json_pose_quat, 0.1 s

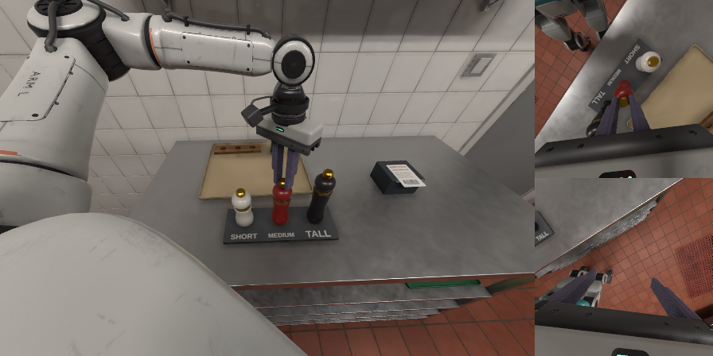R 396 -351 324, 0 0 -100, 0 -100 0, 128. L 425 207 189, 0 -1 -100, 9 100 -1, 24. Base. Head 36 43. Camera 137 48 504, 59 43 -68, 59 -81 0
{"right": {"position": [0.396, -0.351, 0.324], "rotation": [0.001, -1.000, 0.000, 0.000], "gripper": 0.128}, "left": {"position": [0.425, 0.207, 0.189], "rotation": [0.000, 0.043, 0.999, -0.003], "gripper": 0.024}, "base": [0.000, 0.000, 0.000], "head": [0.625, 0.752]}

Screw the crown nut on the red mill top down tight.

{"left": {"position": [0.425, 0.207, 0.187], "rotation": [0.003, 0.267, 0.964, -0.001], "gripper": 0.019}}
